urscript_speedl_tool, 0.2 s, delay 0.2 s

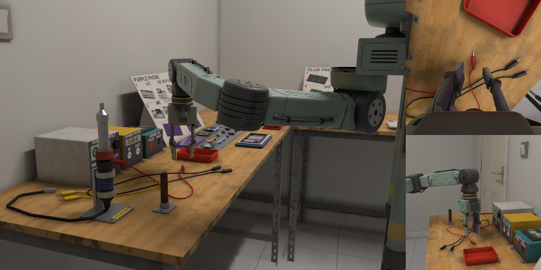R -61 300 1136, -1 100 7, 100 0 7, 40. Base. Camera 1121, 0 21 98, 100 0 0

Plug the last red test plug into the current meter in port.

speedl(in_tool([-0.001, 0.001, 0.016, 0.00, 0.00, 0.00]), a=5)
rq_move(209)
set_base([0.000, 0.000, 0.00])
